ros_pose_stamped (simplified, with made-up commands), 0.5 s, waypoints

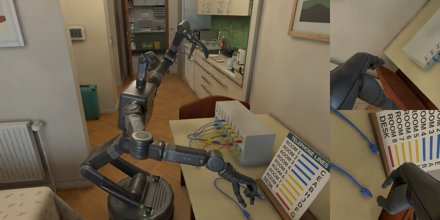R 630 -581 851, 28 -50 -82, 87 49 0, 9, tips 15 30 124, 16 64 125, 6 43 74, -10 40 66, -21 39 59. L 400 298 1266, 0 0 -100, -100 0 0, 96, tips 15 12 123, 21 -106 124, 4 -106 125, -13 -107 122, -28 -104 102. Base. Camera 413 -1288 1557, -15 90 -40, 99 15 -2
right_pose: {position: {x: 0.6296, y: -0.5808, z: 0.8510}, orientation: {x: 0.482, y: 0.823, z: -0.150, w: 0.259}}
right_gripper: {position: 0.0087}
right_thumb: {thumb_x: 0.0152, thumb_y: 0.0299, thumb_z: 0.1237}
right_index: {index_x: 0.0155, index_y: 0.0638, index_z: 0.1250}
right_middle: {middle_x: 0.0062, middle_y: 0.0434, middle_z: 0.0740}
right_ring: {ring_x: -0.0098, ring_y: 0.0398, ring_z: 0.0657}
right_little: {little_x: -0.0212, little_y: 0.0389, little_z: 0.0592}
left_pose: {position: {x: 0.3998, y: 0.2980, z: 1.2660}, orientation: {x: 0.707, y: -0.707, z: -0.001, w: 0.001}}
left_gripper: {position: 0.0960}
left_thumb: {thumb_x: 0.0150, thumb_y: 0.0120, thumb_z: 0.1231}
left_index: {index_x: 0.0211, index_y: -0.1057, index_z: 0.1242}
left_middle: {middle_x: 0.0040, middle_y: -0.1062, middle_z: 0.1253}
left_ring: {ring_x: -0.0125, ring_y: -0.1069, ring_z: 0.1215}
left_little: {little_x: -0.0281, little_y: -0.1044, little_z: 0.1022}
base: {forward: 0.0000, left: 0.0000, turn_left: 0.000}

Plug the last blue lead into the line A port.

right_pose: {position: {x: 0.6258, y: -0.5833, z: 0.8039}, orientation: {x: 0.438, y: 0.798, z: -0.196, w: 0.365}}
right_gripper: {position: 0.0081}
right_thumb: {thumb_x: 0.0147, thumb_y: 0.0292, thumb_z: 0.1247}
right_index: {index_x: 0.0152, index_y: 0.0647, index_z: 0.1252}
right_middle: {middle_x: 0.0063, middle_y: 0.0434, middle_z: 0.0747}
right_ring: {ring_x: -0.0098, ring_y: 0.0405, ring_z: 0.0656}
right_little: {little_x: -0.0213, little_y: 0.0392, little_z: 0.0594}
left_pose: {position: {x: 0.4002, y: 0.2980, z: 1.2658}, orientation: {x: 0.707, y: -0.707, z: -0.001, w: 0.001}}
